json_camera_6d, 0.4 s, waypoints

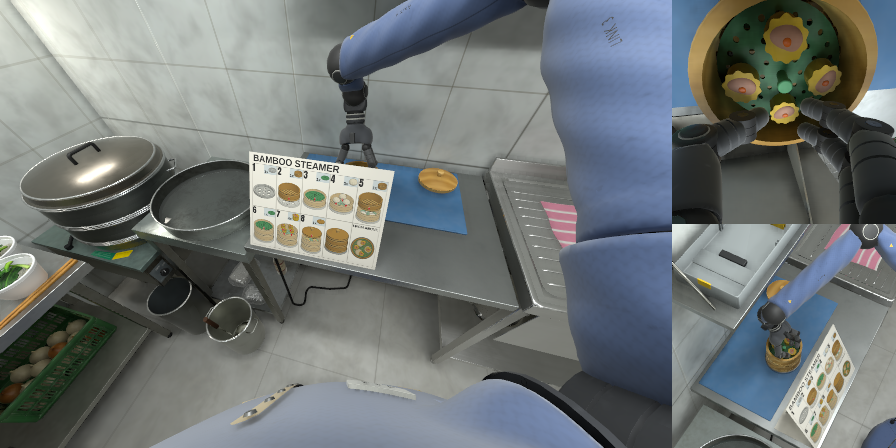R 73 -164 796, 6 89 44, 94 10 -32, 33, tips 0 -29 177, 15 27 178, -15 27 178. Base. Camera 619, 0 -66 -75
{"arm": {"position": [0.073, -0.164, 0.796], "rotation": [0.331, -0.436, 0.837, 0.942, 0.098, -0.322], "gripper": 0.033, "thumb": [0.000, -0.029, 0.177], "index": [0.015, 0.027, 0.178], "middle": [-0.015, 0.027, 0.178]}, "base": [0.000, 0.000, 0.000]}

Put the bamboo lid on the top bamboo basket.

{"arm": {"position": [0.108, -0.207, 0.774], "rotation": [0.377, -0.452, 0.808, 0.924, 0.132, -0.358], "gripper": 0.033, "thumb": [0.000, -0.029, 0.177], "index": [0.015, 0.027, 0.178], "middle": [-0.015, 0.027, 0.178]}, "base": [0.000, 0.000, -0.001]}
